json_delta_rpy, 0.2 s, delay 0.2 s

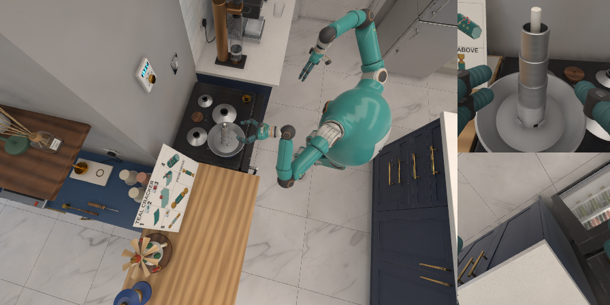R 372 5 1153, 0 0 -100, 0 100 0, 126, tips 0 -75 146, 12 74 147, -12 74 147. L 400 559 1159, 81 49 -32, 52 -85 -1, 74, tips 0 46 146, 12 -45 146, -12 -45 147. Base. Camera 114 916 2135, 24 -22 -95, -72 -69 -3

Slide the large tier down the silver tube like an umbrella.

{"base": {"forward": 5.1, "left": 7.2, "turn_left": 1.4}}
